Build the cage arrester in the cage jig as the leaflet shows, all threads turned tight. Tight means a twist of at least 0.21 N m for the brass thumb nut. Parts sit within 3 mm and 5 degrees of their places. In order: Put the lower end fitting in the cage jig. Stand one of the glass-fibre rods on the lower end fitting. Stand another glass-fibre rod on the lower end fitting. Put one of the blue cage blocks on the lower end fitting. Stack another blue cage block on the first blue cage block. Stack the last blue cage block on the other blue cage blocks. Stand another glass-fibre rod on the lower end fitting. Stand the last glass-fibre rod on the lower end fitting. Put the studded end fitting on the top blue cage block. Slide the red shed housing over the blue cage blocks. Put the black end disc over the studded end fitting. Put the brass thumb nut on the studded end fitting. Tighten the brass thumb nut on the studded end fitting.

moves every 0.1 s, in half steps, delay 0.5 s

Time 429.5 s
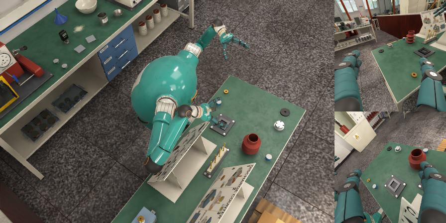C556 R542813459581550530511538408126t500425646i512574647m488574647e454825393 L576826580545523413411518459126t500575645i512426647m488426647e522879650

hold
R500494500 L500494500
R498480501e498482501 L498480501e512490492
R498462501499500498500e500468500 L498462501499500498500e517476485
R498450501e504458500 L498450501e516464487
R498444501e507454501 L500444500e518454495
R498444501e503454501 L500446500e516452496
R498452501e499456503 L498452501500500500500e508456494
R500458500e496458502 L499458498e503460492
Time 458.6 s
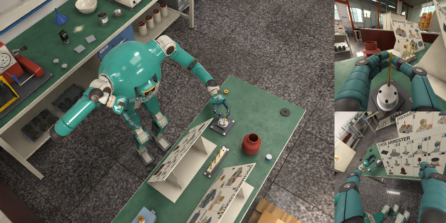C556 R441792448586550489467538414126t500425646i512574647m488574647e334806431 L552850479524500403403500476002t500510645i512491647m488491647e509873602

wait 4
Lt500496499i500504499
Lt500498499i500502499m500502499
Lt500501500i500499500m500499500
Lt500502500i500498500m500498500
Lt500503500i500497500m500497500
Lt500503500i500496500m500496500
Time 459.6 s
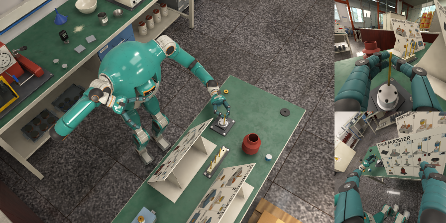C556 R441792448586550489467538414126t500425646i512574647m488574647e334806431 L552851479524500403403500476002t500510645i512491647m488491647e509873602

Li500496500
hold
hold
hold
L495500521
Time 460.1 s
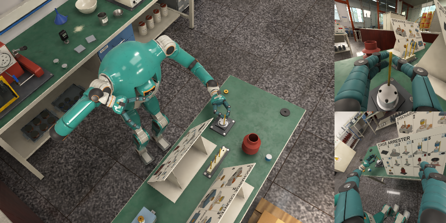C556 R441792448586550489467538414126t500425646i512574647m488574647e334806431 L552851479524500403403500476007t500513646i512489647m488489647e509873602

L489496544
L487480552
L490462545500502500500
L494446525500506500500
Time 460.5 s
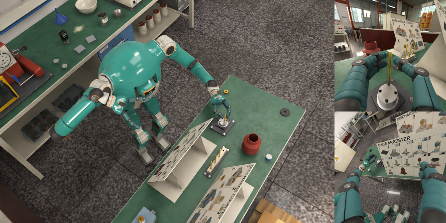C556 R441792448586550489467538414126t500425646i512574647m488574647e334806431 L552851479524500403403500476012t500515646i512486647m488486647e509873602

L500436507500506500500
L502438501500506500500
L501450498
L501460498500504500500
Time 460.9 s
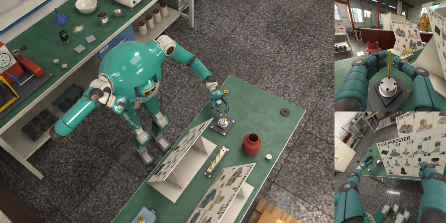C556 R441792448586550489467538414126t500425646i512574647m488574647e334806431 L550848488524500403403500476012t500515646i512486647m488486647e508871610

L500470500
L500486500
hold
hold
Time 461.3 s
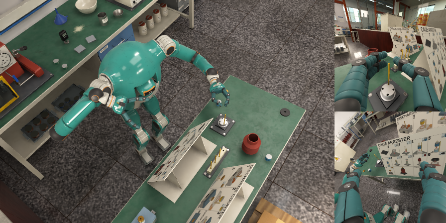C556 R441792448586550489467538414126t500425646i512574647m488574647e334806431 L549835490520501402402500480012t500515646i512486647m488486647e513866612

L500500500
B501496500
B503488500
B505480500
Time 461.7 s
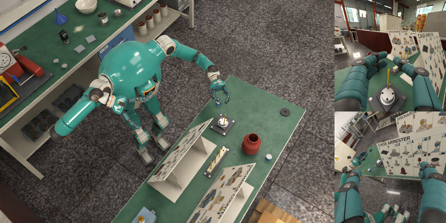C556 R441792448586550489467538414126t500425646i512574647m488574647e334806431 L549830490519501402402500481012t500515646i512486647m488486647e516864611

L496500495500500500500 B506474500
B507470500
B508469500
B507471500
B506477500
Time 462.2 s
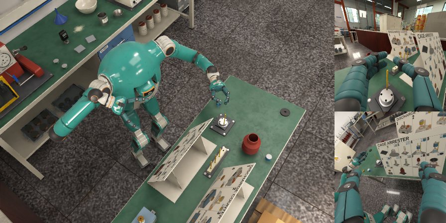C556 R440792446586550489466538414126t500425646i512574647m488574647e333806430 L548830488519500402402500481012t500515646i512486647m488486647e515864609

B504484500
B502492500
hold
hold
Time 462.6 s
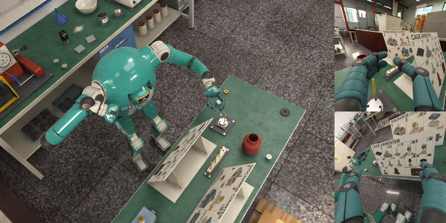C556 R433792436586550489467538414126t500425646i512574647m488574647e326806419 L541830478519500402402500481012t500515646i512486647m488486647e508864599

hold
hold
hold
hold
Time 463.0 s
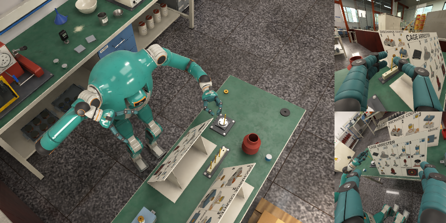C556 R428792429586550489467538414126t500425646i512574647m488574647e321806413 L536830471519500402402500481012t500515646i512486647m488486647e503864592

hold
L496500527t500504500i500496500m500496500
L490500552
L487504574500502500500t500504500
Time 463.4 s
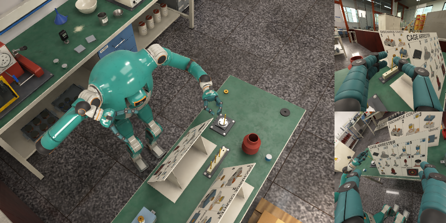C556 R429792430586550489467538414126t500425646i512574647m488574647e321806413 L537830471519500402402500481012t500515646i512486647m488486647e504864593

L489510571500506500500e480444591
L501518506500508500500e511468525
L514526432499508502500e543504447
L519534398500508500500e549526410
L517542397500506500500e539528407
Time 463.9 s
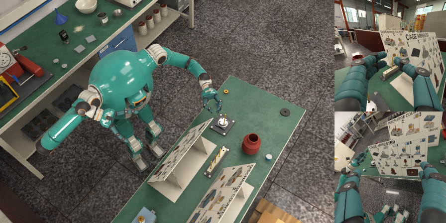C556 R429792430586550489467538414126t500425646i512574647m488574647e321806413 L536830477519500402402500481016t500517646i512483647m488484647e502862599

L513550406500504500500e524530411
L509554411
L506558419
L506554426
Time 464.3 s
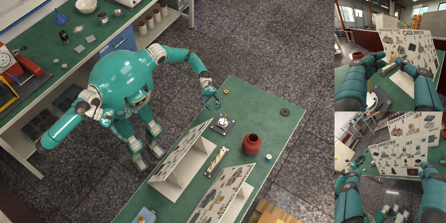C556 R428792430586550489467538414126t500425646i512574647m488574647e321806413 L535834478513500401401500487020t500519646i512482647m488482647e504856604

L507544439
L506536450501500498500
L505526462e504504463
L502518472e498506472
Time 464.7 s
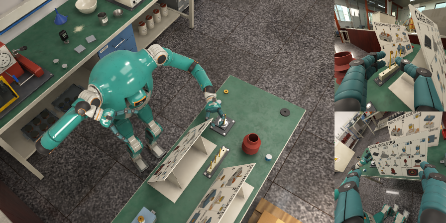C556 R429792430586550489467538414126t500425646i512574647m488574647e321805413 L538844457510499401401500490020t500519646i512482647m488482647e510862585

L500510486e499504484
Le501500496
L502502501
hold
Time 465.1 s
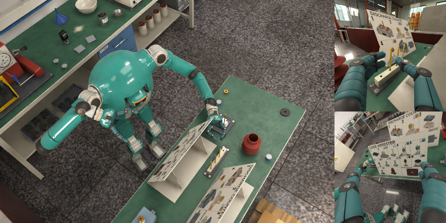C556 R429792430586550489467538414126t500425646i512574647m488574647e321805413 L540853443510500400400500490020t500519646i512482647m488482647e512864573

hold
hold
hold
L499498480
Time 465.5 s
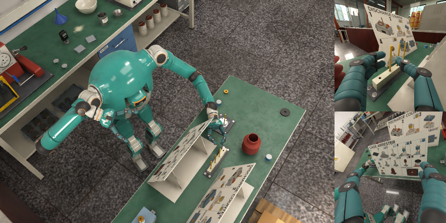C556 R429792430586550489467538414126t500425646i512574647m488574647e321806413 L540856439510500400400500490020t500519646i512482647m488482647e511865569

L501496461
L501498454
L503500458
L504500466
L503500475
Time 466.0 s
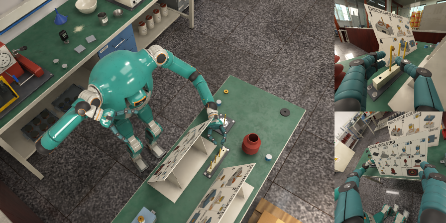C556 R429792430586550489467538414126t500425646i512574647m488574647e321806413 L540856439510500400400500490020t500519646i512482647m488482647e512865569

L502500487
hold
hold
Lt500495500i500505500m500505500
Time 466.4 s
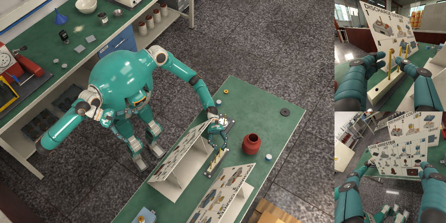C556 R429792430586550489467538414126t500425646i512574647m488574647e321806413 L540855429510500400400500490020t500519646i512482647m488482647e512865560

Lt500494500i500506500
Li500506500m500505500
Lt500494500i500507500m500506500
Lt500494500i500506500m500505500
Lt500494500i500506500m500506500
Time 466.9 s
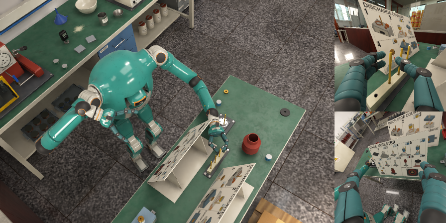C556 R429792430586550489467538414126t500425646i512574647m488574647e321806413 L541855427510500400400500490020t500519646i512482647m488482647e512865557

Lt500499499i500504499m500506499
Lt500497498m500502499
Lt500494497i500506497m500503498
Li500504498
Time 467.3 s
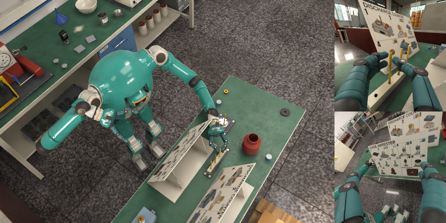C556 R429792430586550489467538414126t500425646i512574647m488574647e321806413 L541855427510500400400500490006t500512646i512489647m488488647e512865557

hold
hold
L501478498
L501456498500502500500
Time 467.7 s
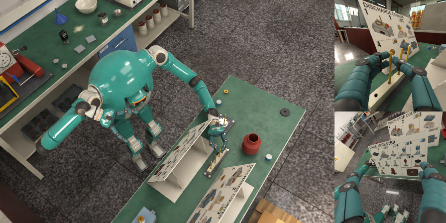C556 R429792430586550489467538414126t500425646i512574647m488574647e321806413 L541855427510500400400500490003t500511646i512491647m488491647e512865557

L501446498
L505444503
L515434513
L531428525
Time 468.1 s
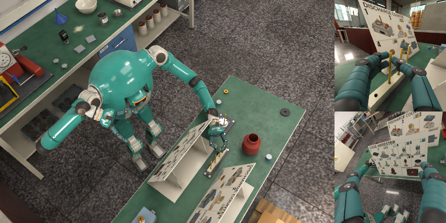C556 R429792430586550489467538414126t500425646i512574647m488574647e321806413 L541855427510500400400500490002t500510646i512491647m488491647e512865557

L545430537
L555440547
L557462550e526468536
L559480552500498500500e513480534
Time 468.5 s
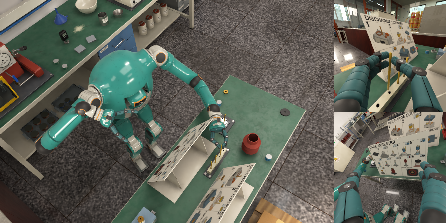C556 R429792430586550489467538414126t500425646i512574647m488574647e321806413 L542843428509500400400500491002t500510645i512491647m488491647e513864555

L550500543e505490528
L541504536e501496520
L529512525e497506510
L518512516e495508504
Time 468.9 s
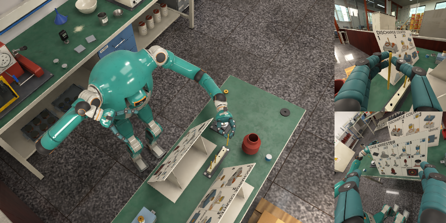C556 R429792430586550489467538414126t500425646i512574647m488574647e321806413 L552829436509500400400500491002t500510645i512491647m488491647e520856560

L510510507e496504502
L503502502e497500500
hold
hold
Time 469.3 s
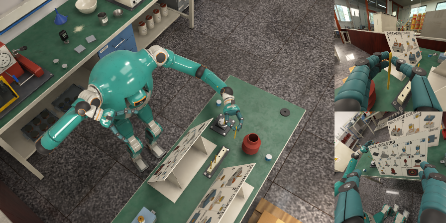C556 R429792430586550489467538414126t500425646i512574647m488574647e321806413 L561828445509500400400500491002t500510645i512491647m488491647e522853566

B500500501
L500500500502500501500 B502497508
B504492521
B507487536
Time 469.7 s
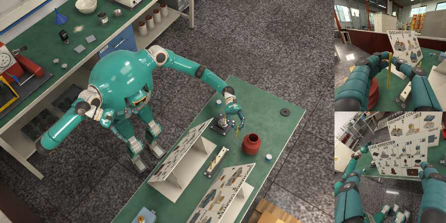C556 R429792430586550489467538414126t500425646i512574647m488574647e321806413 L563830447509500400400500491002t500510645i512491647m488491647e521854567

B511483550
B513479561
B515476568
B516475571
B515475570
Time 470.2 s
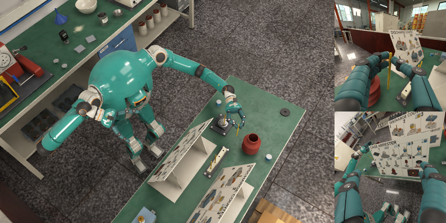C556 R431792430586550491469538413126t500425646i512574647m488574647e324806409 L565830450512500401401500488002t500510645i512491647m488491647e520854569

B514476567
B513479561
B511483550
B508487538
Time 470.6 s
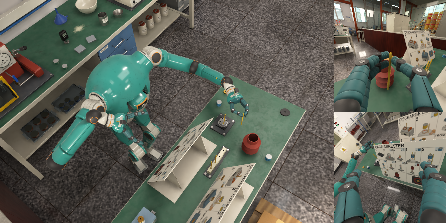C556 R446792426586550506485538409126t500425646i512574647m488574647e344805388 L574830470529500404404500471002t500510645i512491647m488491647e509854579

B505492523
B502497509
hold
hold
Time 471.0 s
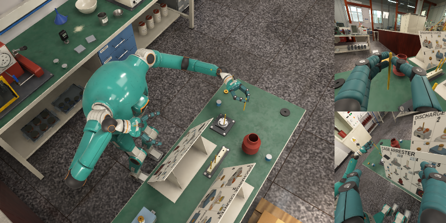C556 R463792425583550524503538408126t500425646i512574647m488574647e371805367 L580830494548500412412500452002t500510645i512491647m488491647e494854588

hold
hold
L478508491500504500500
L451514482500508500500
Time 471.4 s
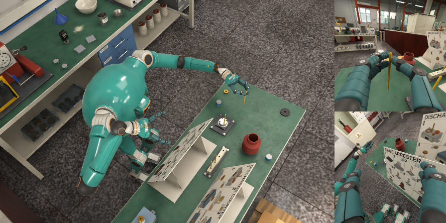C556 R470792426581550530511538408126t500425646i512574647m488574647e383805361 L581830504555500416416500445002t500510645i512491647m488491647e488854591

L429522475500510500500
L420524471500514500500
L418528467500514500500
L426528466499512498500
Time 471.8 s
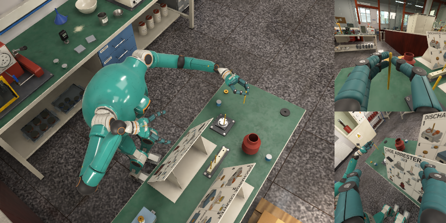C556 R470792426581550530511538408126t500425646i512574647m488574647e383806361 L581830504555500416416500445002t500510645i512491647m488491647e488854591

L443528462497510499500
L461526464498508501500
L481524467500506500500i500505498m500505498
L496518475
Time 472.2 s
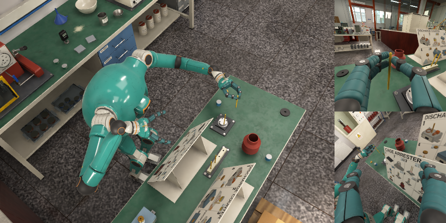C556 R470792426581550530511538408126t500425646i512574647m488574647e383806361 L567834499548501412412500452002t500510645i512491647m488491647e482857594

L502510486
hold
hold
hold
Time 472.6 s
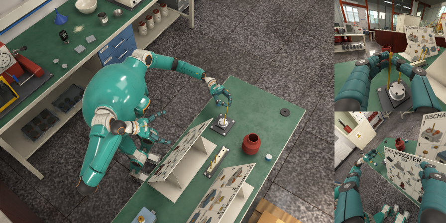C556 R470792426581550530511538408126t500425646i512574647m488574647e383806361 L555840491542500409409500458002t500510645i512491647m488491647e477862594

hold
hold
hold
L501500497
L504502494501500502500
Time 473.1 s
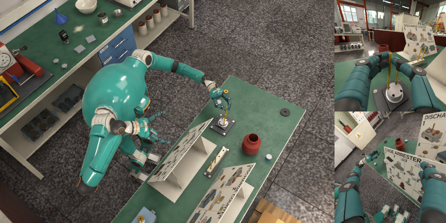C556 R470792426581550530511538408126t500425646i512574647m488574647e383806361 L554843488541500409409500459002t500510645i512491647m488491647e478863591

L503502492
L503502492
L503504492503500501500
L503504492
L503502492501500502500
L503502492
L503504492
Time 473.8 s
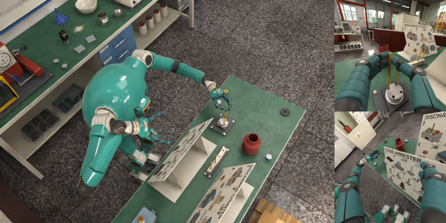C556 R470792426581550530511538408126t500425646i512574647m488574647e383806361 L555843487541500409409499459002t500510645i512491647m488491647e478863591

L503508496
L500508500
L498506501
L500504500
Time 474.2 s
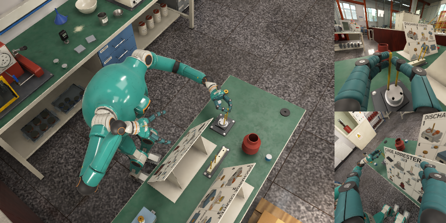C556 R470792426581550530511538408126t500425646i512574647m488574647e383806361 L556844485541502409409499459002t500510645i512491647m488491647e480863590

L500504500
L500504500
L500504500
L500504500
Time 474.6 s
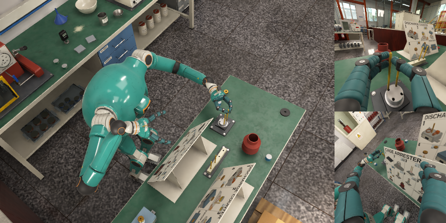C556 R470792426581550530511538408126t500425646i512574647m488574647e383806361 L556845484541502409409499459002t500510645i512491647m488491647e480863589

L500504500
L500506500
L500508500
L500510500
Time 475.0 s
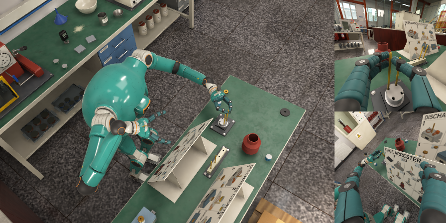C556 R470792426581550530511538408126t500425646i512574647m488574647e383806361 L556846484541502409409499459002t500510645i512491647m488491646e479864588

L500510500
L500510500
L500510500501500502500
L500508500
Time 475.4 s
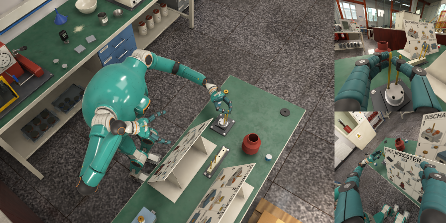C556 R470792426581550530511538408126t500425646i512574647m488574647e383806361 L556847484541502409409499459002t500510646i512491647m488491646e479864588

hold
hold
L500500500
hold
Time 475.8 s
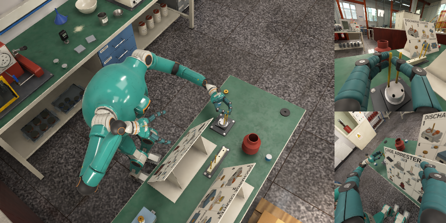C556 R470792426581550530511538408126t500425646i512574647m488574647e383806361 L556849484541502409409499459002t500510645i512491647m488491646e478865588

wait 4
Lt500498499i500502499m500502499
Lt500500501i500501500m500501500
Lt500502500i500498500m500498500
Lt500503500i500497500m500497500
Lt500504499i500496500m500496500
Li500496500
hold
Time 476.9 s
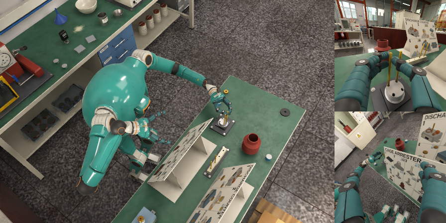C556 R470792426581550530511538408126t500425646i512574647m488574647e383806361 L556850484541502409409498459002t500510646i512491647m488491647e478865588

hold
hold
hold
Li500500499
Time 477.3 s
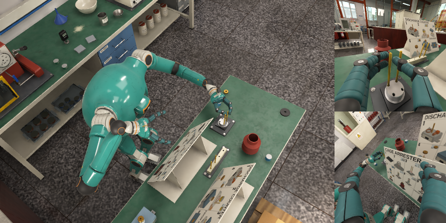C556 R470792426581550530511538408126t500425646i512574647m488574647e383806361 L556850484541503409409498459009t500514646i512488647m488488647e478865588

L495500512
L484498535
L480488553503496501500
L480468557506490504500
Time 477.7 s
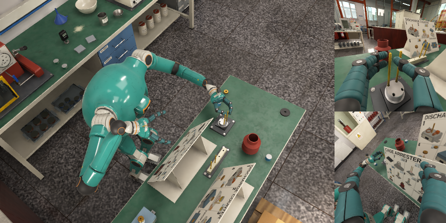C556 R470792426581550530511538408126t500425646i512574647m488574647e383806361 L556850484541502409409498459012t500515645i512486647m488486647e478865588

L485458559512484505500
L496458563515478508500
L506464569516474510500
L511470575517470512500
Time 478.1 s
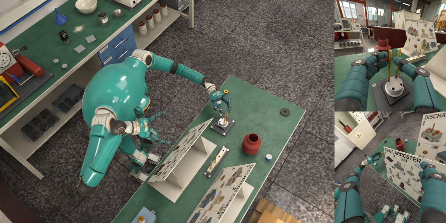C556 R470792426581550530511538408126t500425646i512574647m488574647e383806361 L554850489541503409409498459012t500515645i512486646m488486647e476865591

L510474578518468513500
L509474580516468514500
L511476580514470515500
L512476581514470515500
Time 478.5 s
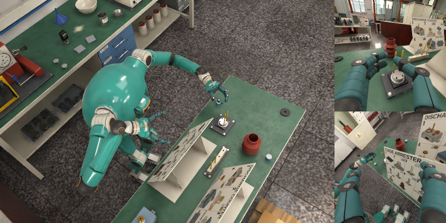C556 R470792426581550530511538408126t500425646i512574647m488574647e383806361 L552842503553514417416499446012t500515645i512486646m488486647e473857604

L512476581514470515500
L512474581514470518500
L511472580512470519500
L511472580512470519500
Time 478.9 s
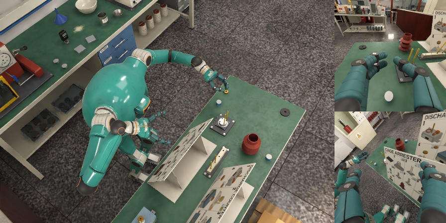C556 R470792426581550530511538408126t500425646i512574647m488574647e383806361 L554836521569529434431499428012t500515645i512486646m488486647e470855608

L511472575512470519500e517452516
L511472571509472518500
L510474564506476517500
L509478554505480513500
